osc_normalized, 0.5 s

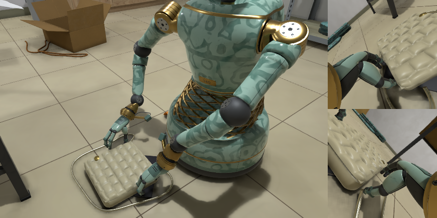R 280 -299 42, 34 0 -94, 94 -6 34, 58, tips 29 2 103, 18 73 106, 3 73 105. L 353 -61 46, -11 -18 -98, -97 25 6, 49, tips 19 -6 104, 21 -67 105, 3 -69 105. Camera 745 297 728, -65 -49 -57, -60 80 0

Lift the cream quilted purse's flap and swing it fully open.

[0.045, 0.077, 0.000, 0.003, 0.009, -0.104, -0.39, 0.000, 0.000, 0.000, 0.000, 0.000, 0.000, 0.000, 0.000, 0.000, 0.016, -0.092, 0.004, -0.004, 0.000, 0.009, -0.17, -0.025, -0.019, 0.002, -0.011, -0.006, 0.001, 0.000, 0.000, 0.000]
